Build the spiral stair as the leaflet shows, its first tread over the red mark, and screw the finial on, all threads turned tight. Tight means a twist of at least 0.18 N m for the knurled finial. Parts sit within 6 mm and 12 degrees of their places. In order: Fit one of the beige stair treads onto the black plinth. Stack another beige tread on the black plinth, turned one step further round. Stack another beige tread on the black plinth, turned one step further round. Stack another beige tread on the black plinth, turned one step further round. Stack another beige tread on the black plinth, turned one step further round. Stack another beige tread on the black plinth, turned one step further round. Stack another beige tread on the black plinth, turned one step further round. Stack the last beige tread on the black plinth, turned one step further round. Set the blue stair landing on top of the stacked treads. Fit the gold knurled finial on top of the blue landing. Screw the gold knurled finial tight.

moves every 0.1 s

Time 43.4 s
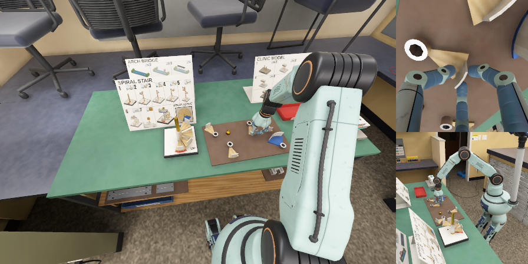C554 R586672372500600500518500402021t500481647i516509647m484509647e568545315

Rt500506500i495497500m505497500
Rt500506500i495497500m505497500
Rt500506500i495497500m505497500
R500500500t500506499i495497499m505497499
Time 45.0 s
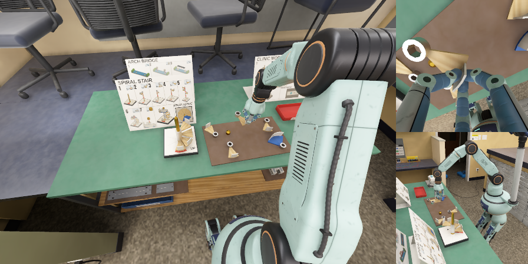C554 R567645374501600500565500424000t500492646i505505645m495505645e558532305

R445471504500457501500
R444471504500456501500
R445471504499456501500
R444471504499455501500
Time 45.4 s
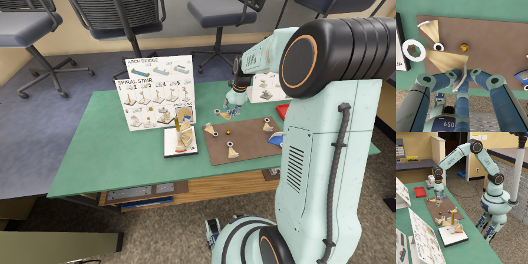C554 R542633376501600500598499481000t500492646i505505645m495505645e548528300

R444471504499455501500
R444471504500456501500
R445471505500456501500
R445472505499456501500
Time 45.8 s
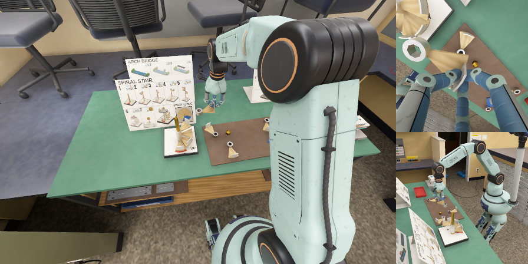C554 R517619378501600499588500548000t500492646i505505645m495505645e539527299

R444474504499456501500
R443477504500455502500
R442481504500454502500
R442491504499454501500
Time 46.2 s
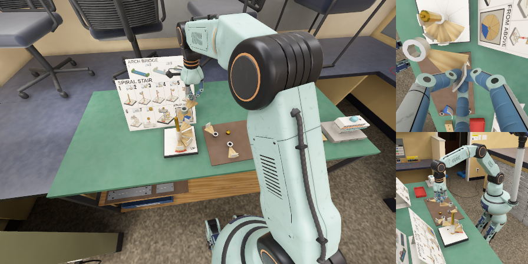C554 R492610380500600499536501593000t500492646i505505645m495505645e528532301

R443499505499455501500
R453503504500463501500
R467504502500473501500
R484502501500486501500
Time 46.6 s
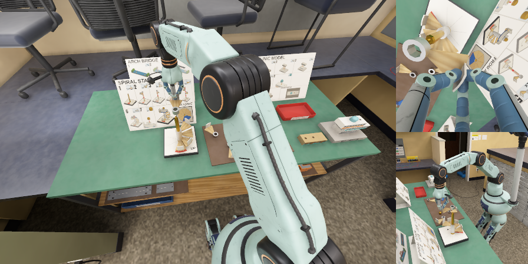C554 R474611381501600498487502599000t500492646i505505645m495505645e517543306

R496501501500496501500
hold
hold
R498507499501500500500
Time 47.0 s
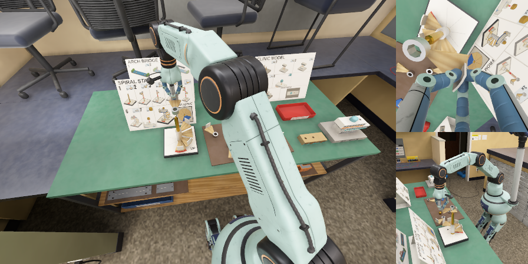C554 R473612381500600498486502599000t500492646i505505645m495505645e516544307

R497513499501499500500
R498514499
R499513499
R500513499
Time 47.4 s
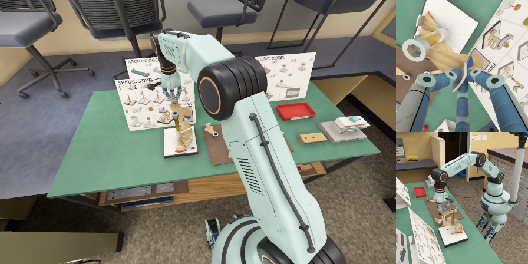C554 R472618381500600499485501599000t500492646i505505645m495505645e515544306

R500511500
R500510500
R500511500
R501512499501500500500
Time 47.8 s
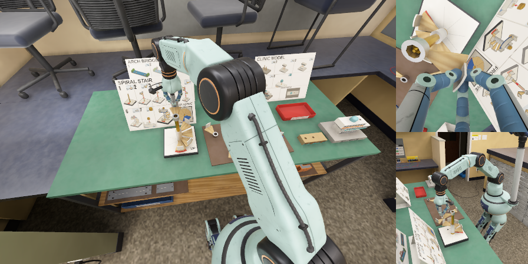C554 R472623381500600499485501599000t500492646i505505645m495505645e515545307

R501514498503500500500
R500518498
R500522498
R500525498
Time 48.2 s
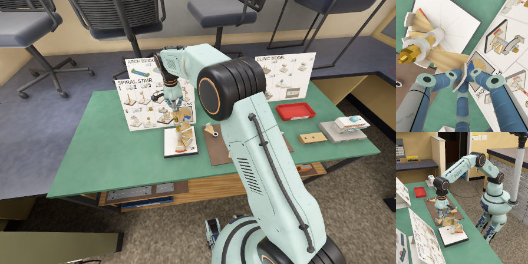C554 R473631380500600502485498599000t500492646i505505645m495505645e515545306

R500525499
R500525499
R500525499
R500521499498500500500
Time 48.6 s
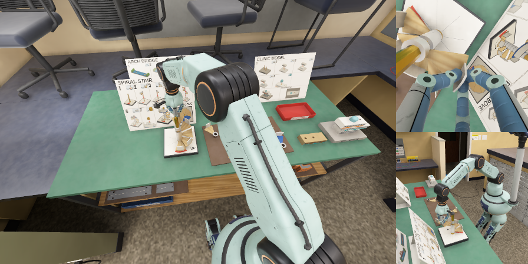C554 R473642380500600501484499599000t500492646i505505645m495505645e514548309

R500515500497500500500
R500508500
hold
hold
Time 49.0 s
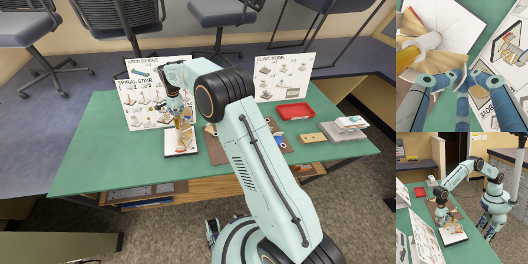C554 R472645380500600499484501599000t500492646i505505645m495505645e513552310

R500500500t500517489i479486483m520487483
Rt500506497i492495495m508495495
R500500501t500499500i501500500m499500500
R500498502t500497500i502501500m497501500
R500486502t500496500i504502500m496502500
R503473501500502500500t500484499i513507500m487507500
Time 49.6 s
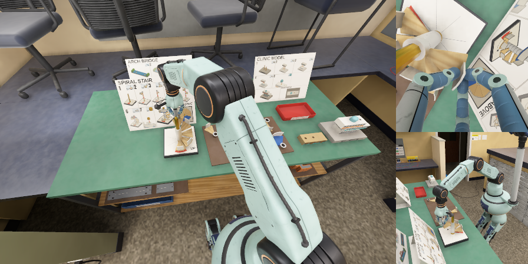C554 R472643381500600499484501599006t500487646i508506646m492506645e514551310

R520471501500514499500t500485500i513507501m487507501
R539477500500528499500t500491500i511505501m489505501
R552487500500537500500
R560497499500542500500
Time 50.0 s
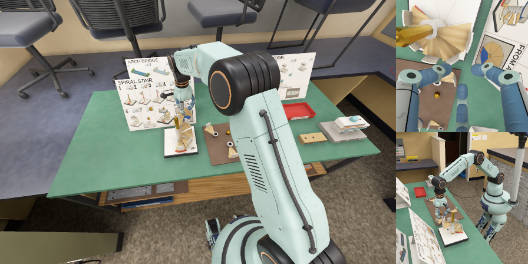C554 R487633381500600500522500598034t500474646i521513647m479513646e522541307

R561503499500544500500
R561506499500544499500
R562509499500544499500
R560512499500543499500
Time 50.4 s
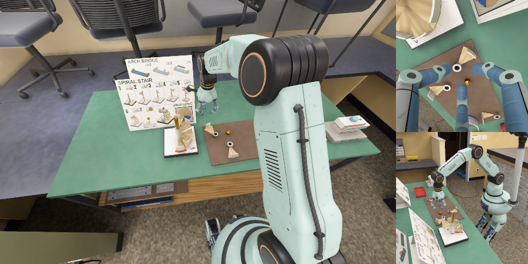C554 R515635381500600500578500562035t500474646i522513647m478513646e535534305

R559514499500542499500
R560516499500542500500
R560516499500543500500
R559516499500543499500
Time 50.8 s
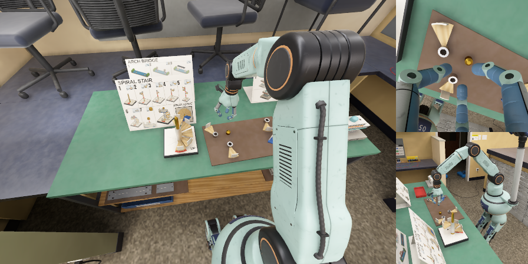C554 R541642380499600500600501502035t500474646i522513647m478513646e546533306

R560516499500543499500
R559516500500542499500
R559517499500542499500
R559516499500542499500
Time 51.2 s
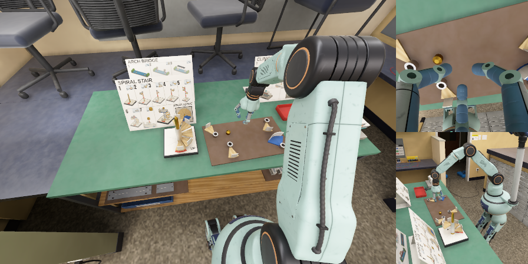C554 R568649379500600500580500440035t500474646i522513647m478513646e558536309

R559516499500542500500
R559516499500542500500
R558516499500542499500
R556516499500540499500
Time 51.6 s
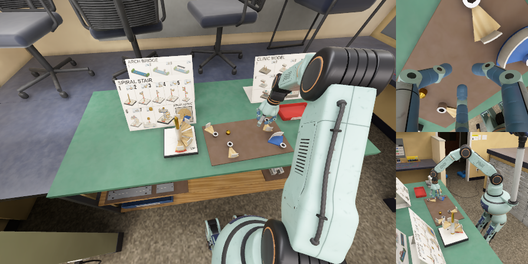C554 R595657378499600500526500404035t500474646i522513647m478513646e571543312

R545513500500532499500
R533509500500524499500
R517504500500513499500
R505501500
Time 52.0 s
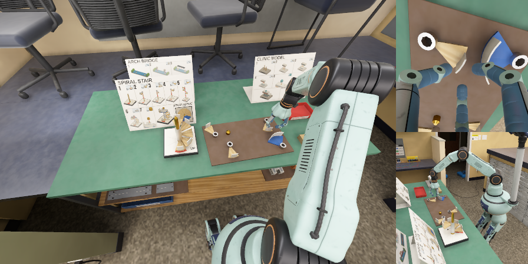C554 R609661378500600500489500401035t500474646i522513647m478513646e579548314

hold
hold
R499511500500502500500t500504500i495497500m504498500
R498523500500504500500
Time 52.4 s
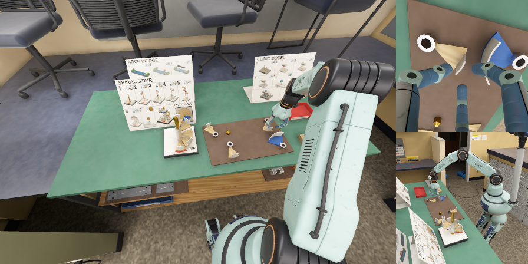C554 R610663378500600500488500401033t500475646i521512647m479512646e579549314

R498526500t500504500m504498500
R499523500t500504500i495497499m504497500
R500514500t500504500i495497500
R500504500501500500500t500504500m504497500
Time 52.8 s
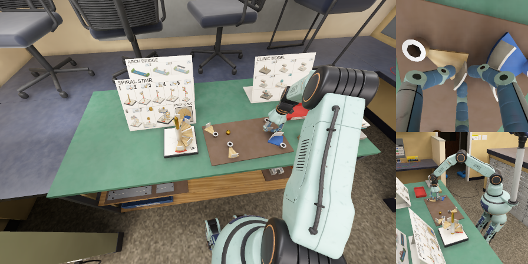C554 R609672378500600500486500401021t500481646i515509646m484509646e580554317

Rt500504500i496498500m504498500
Rt500504500i495497500m504498500
Rt500504500m504498500
Rt500504500i495497500m504498500
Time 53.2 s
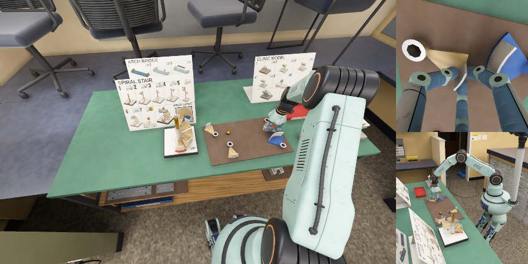C554 R609672378500600500486500401011t500486646i510506647m488507647e580554317

Rt500504500i495497500m504497500
Rt500504501i495497500m504497500
Rt500499500i499499499m504497500
R500498500t500501499i497498498m502499499
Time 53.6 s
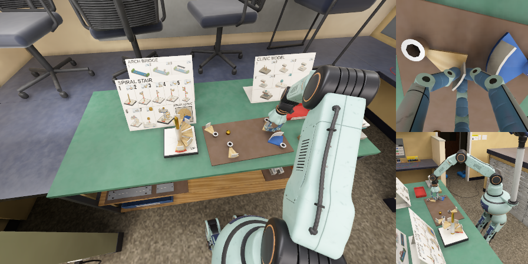C554 R609672378500600500486500401004t500488647i507505648m492505647e580554317

R500485500t500511494i486491491m512493492
R498469500500498500500t500521488i475485481m523487482
R486457499500488500500t500525484i470482473m529484475
R470454499500476500500m528484475
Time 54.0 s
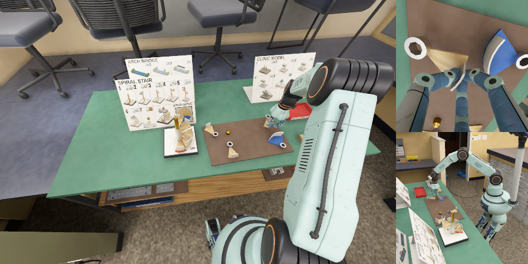C554 R606660378500600501493501400000t500490646i504503646m494503646e577547313

R454461499500464500500
R444471498499455500500
R440476497499451500500
R439476497500450500500
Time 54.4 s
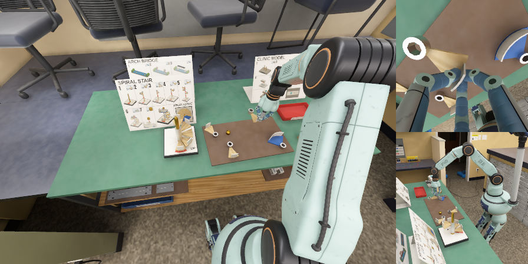C554 R584646377501600500554500416000t500490646i504503646m494503645e564535307

R439475498500450500500
R438475498499450501500
R440476498499451501500
R439476498499450501500
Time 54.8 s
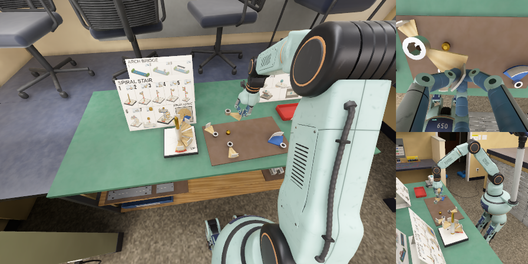C554 R557635377501600500597499477000t500490646i504503646m494503645e552528301

R439476498500450501500
R439476498500450501500
R439476498499450501500
R439476498499450501500
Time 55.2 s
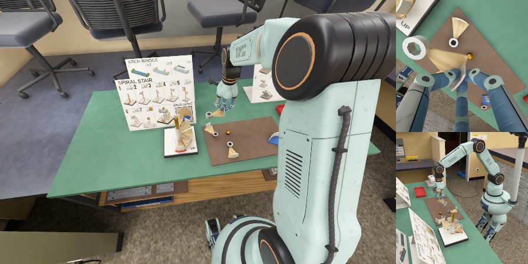C554 R530624376501600500586499551000t500490646i504503646m494503645e542526297

R439476498500450501500
R439476498500450501500
R440479498499451501500
R439482498499450501500
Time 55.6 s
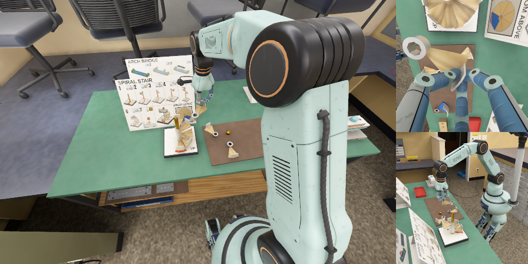C554 R503614375501600500527500596000t500490646i504503646m494503645e532527297

R439487499499450501500
R439492498500450501500
R440498498500451501500
R443502498500453501500
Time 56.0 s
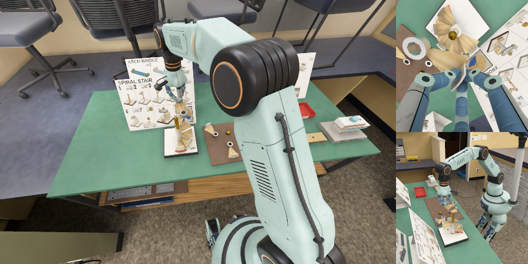C554 R476610374501600499453501588000t500490646i504503646m494503645e519536300

R453504499500461501500
R465504499500472500500
R481502499500485500500
R495501500500495501500
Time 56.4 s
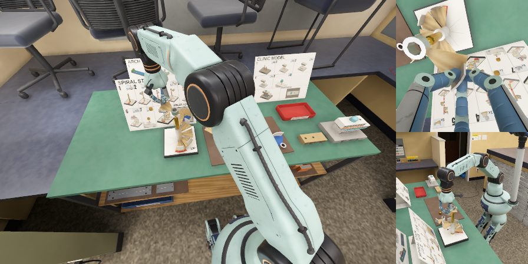C554 R460611374502600499420502559000t500490646i504503646m494503645e509545303

hold
hold
R499506499499498500500
R498513498498496501500
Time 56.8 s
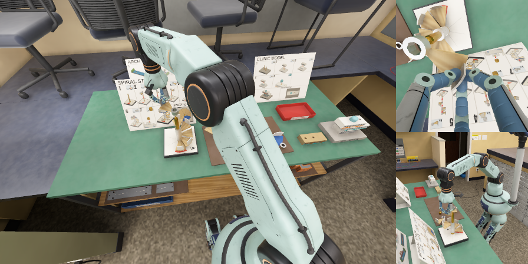C554 R460612374501600499418502557000t500490646i504503646m494503645e509545303

R498515499
R499513500499499500500
R500512499
R500512500
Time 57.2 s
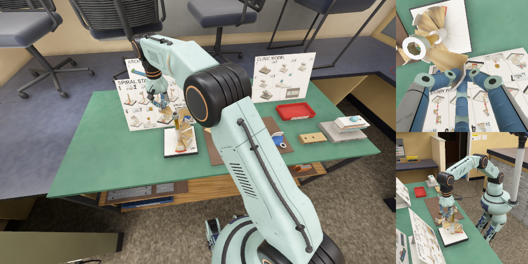C554 R459618373500600497417502555000t500490646i504503646m494503645e509547304

R500511500
R500510500
R501511499501500501500
R502514499502500502500
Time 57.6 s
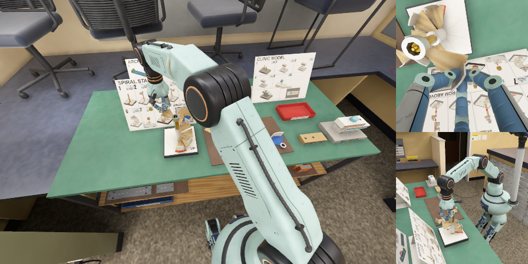C554 R459623373500600497417501555000t500490646i504503646m494503645e509547304

R502518499
R502524499
R502527499
R502525499
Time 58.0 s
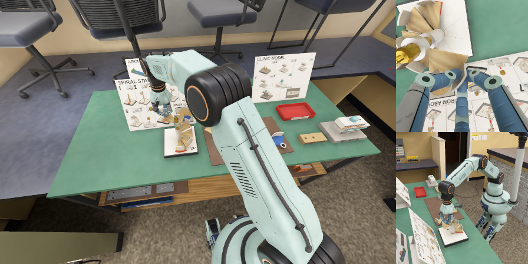C554 R460633373499600499417500555000t500491645i504504646m494504645e509547305

R501521499499500499500
R500516500498500498500
R500509500
Rm527484476
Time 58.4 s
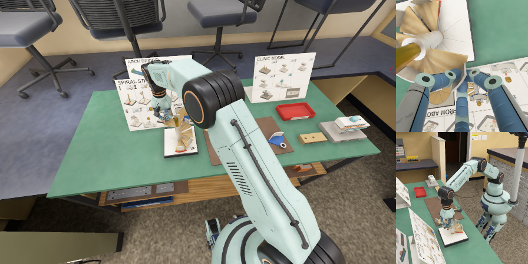C554 R459640373500600497417502555000t500491645i504504646m494503645e508551307

hold
hold
Rt500517490i477486482m522487483
R500500500t500506497i492495495m508495495
R499500501t500499500i501500500m499500500
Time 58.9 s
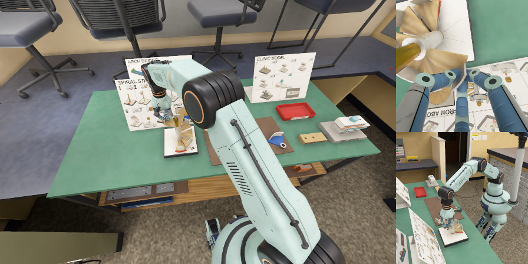C554 R459640373500600497417502555000t500490646i505504646m494504646e507552307

R499497501t500497500i502501500m498501500
R499485501t500496499i504502499m496502499
R502474502t500484500i515508500m487508500
R519474505501503500500t500484500i515508500m487508501
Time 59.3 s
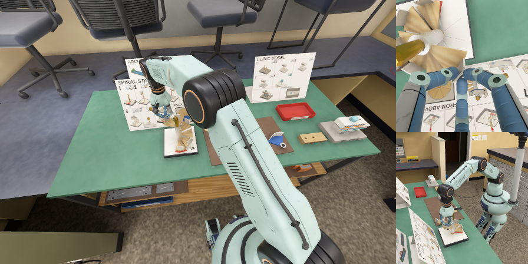C554 R460634374500600497417502555013t500482646i510507646m488507645e508550306

R539482509501507500500t500492500
R553492513500510500500t500499500
R558503514500511500500m498501500
R559511514501511499500i501500500
